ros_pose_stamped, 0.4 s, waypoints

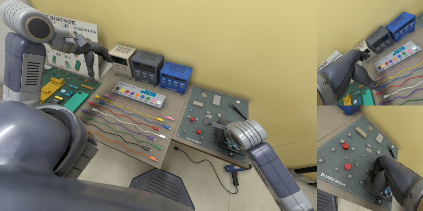R 397 -135 13, -14 0 -99, 99 -1 -14, 14, tips 18 27 106, 17 67 108, 6 44 74, -10 40 66, -21 39 59. L 390 392 236, 0 0 -100, -100 0 0, 96, tips 15 12 123, 21 -106 124, 4 -106 125, -13 -107 122, -28 -104 102. Base. Camera 98 28 571, 52 21 -83, 37 -93 0
right_pose: {position: {x: 0.3969, y: -0.1354, z: 0.0130}, orientation: {x: -0.707, y: -0.704, z: 0.048, w: 0.050}}
right_gripper: {position: 0.0136}
right_thumb: {thumb_x: 0.0176, thumb_y: 0.0267, thumb_z: 0.1061}
right_index: {index_x: 0.0172, index_y: 0.0670, index_z: 0.1077}
right_middle: {middle_x: 0.0064, middle_y: 0.0437, middle_z: 0.0742}
right_ring: {ring_x: -0.0097, ring_y: 0.0400, ring_z: 0.0656}
right_little: {little_x: -0.0209, little_y: 0.0387, little_z: 0.0594}
left_pose: {position: {x: 0.3900, y: 0.3925, z: 0.2356}, orientation: {x: 0.707, y: -0.707, z: 0.000, w: 0.001}}
left_gripper: {position: 0.0960}
left_thumb: {thumb_x: 0.0150, thumb_y: 0.0120, thumb_z: 0.1231}
left_index: {index_x: 0.0211, index_y: -0.1057, index_z: 0.1242}
left_middle: {middle_x: 0.0040, middle_y: -0.1062, middle_z: 0.1253}
left_ring: {ring_x: -0.0125, ring_y: -0.1069, ring_z: 0.1215}
left_little: {little_x: -0.0282, little_y: -0.1044, little_z: 0.1022}
base: {forward: 0.0000, left: 0.0000, turn_left: 0.000}

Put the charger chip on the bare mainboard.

right_pose: {position: {x: 0.3981, y: -0.1374, z: 0.0120}, orientation: {x: -0.709, y: -0.702, z: 0.050, w: 0.050}}
right_thumb: {thumb_x: 0.0178, thumb_y: 0.0266, thumb_z: 0.1063}
right_index: {index_x: 0.0172, index_y: 0.0669, index_z: 0.1076}
right_middle: {middle_x: 0.0064, middle_y: 0.0437, middle_z: 0.0737}
right_ring: {ring_x: -0.0097, ring_y: 0.0400, ring_z: 0.0658}
right_little: {little_x: -0.0206, little_y: 0.0387, little_z: 0.0594}
left_pose: {position: {x: 0.3900, y: 0.3926, z: 0.2356}, orientation: {x: 0.707, y: -0.707, z: 0.000, w: 0.001}}
base: {forward: -0.0001, left: 0.0000, turn_left: 0.000}
